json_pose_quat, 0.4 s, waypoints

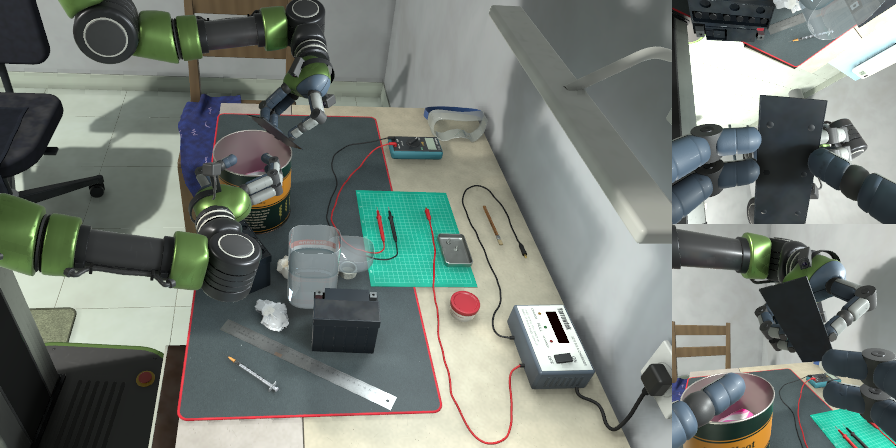R 456 68 287, 31 94 11, 93 -33 18, 48, tips 0 -34 130, 12 32 131, -12 32 131. L 499 123 295, -35 -71 -60, 71 -62 32, 29, tips 0 24 129, 12 -23 130, -12 -23 130. Base. Camera 555 -709 862, 5 74 -67, 100 0 7
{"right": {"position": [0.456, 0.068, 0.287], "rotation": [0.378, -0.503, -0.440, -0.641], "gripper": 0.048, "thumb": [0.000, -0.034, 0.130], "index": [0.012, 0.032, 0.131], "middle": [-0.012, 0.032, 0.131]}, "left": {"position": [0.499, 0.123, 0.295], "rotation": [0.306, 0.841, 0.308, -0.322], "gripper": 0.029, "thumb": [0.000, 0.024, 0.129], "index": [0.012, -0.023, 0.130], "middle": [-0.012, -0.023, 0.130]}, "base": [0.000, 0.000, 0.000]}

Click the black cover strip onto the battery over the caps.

{"right": {"position": [0.468, 0.086, 0.308], "rotation": [0.369, -0.447, -0.409, -0.705], "middle": [-0.012, 0.032, 0.130]}, "left": {"position": [0.485, 0.119, 0.291], "rotation": [0.389, 0.736, 0.357, -0.424], "gripper": 0.015, "thumb": [0.000, 0.020, 0.128], "index": [0.012, -0.020, 0.129], "middle": [-0.012, -0.020, 0.129]}}
